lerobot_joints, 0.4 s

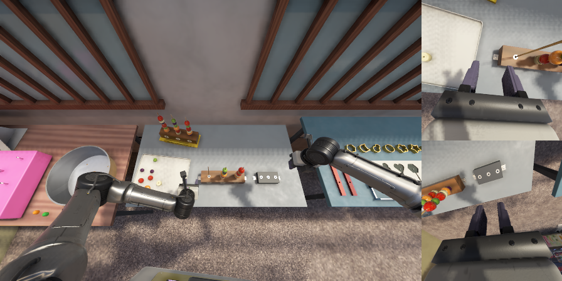R joints 69 66 -94 111 73 -71 48, 436 -355 318, 0 0 -100, 0 -100 0, 24. L joints 40 35 -106 117 -8 -85 -73, 329 121 176, 63 4 -78, 7 -100 0, 47. Torso joints 553. Base. Head 6 64. Camera 221 6 940, 43 4 -90, 10 -99 0
{"right_j1.pos": 69.0, "right_j2.pos": 65.7, "right_j3.pos": -94.3, "right_j4.pos": 110.8, "right_j5.pos": 73.0, "right_j6.pos": -71.4, "right_j7.pos": 48.2, "right_grip.pos": 26, "left_j1.pos": 39.6, "left_j2.pos": 34.8, "left_j3.pos": -105.6, "left_j4.pos": 117.2, "left_j5.pos": -7.7, "left_j6.pos": -85.3, "left_j7.pos": -73.1, "left_grip.pos": 50, "t1.pos": 552.6, "forward.pos": 0.0, "left.pos": 0.0, "turn_left.pos": 0.0, "pan.pos": 5.8, "tilt.pos": 64.3}

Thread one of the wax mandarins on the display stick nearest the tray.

{"right_j1.pos": 69.1, "right_j2.pos": 65.7, "right_j3.pos": -94.3, "right_j4.pos": 110.9, "right_j5.pos": 72.9, "right_j6.pos": -71.5, "right_j7.pos": 48.2, "right_grip.pos": 26, "left_j1.pos": 38.7, "left_j2.pos": 46.9, "left_j3.pos": -108.9, "left_j4.pos": 116.2, "left_j5.pos": -13.5, "left_j6.pos": -74.6, "left_j7.pos": -68.3, "left_grip.pos": 50, "t1.pos": 552.2, "forward.pos": 0.0, "left.pos": -0.1, "turn_left.pos": 0.0, "pan.pos": 5.9, "tilt.pos": 64.3}
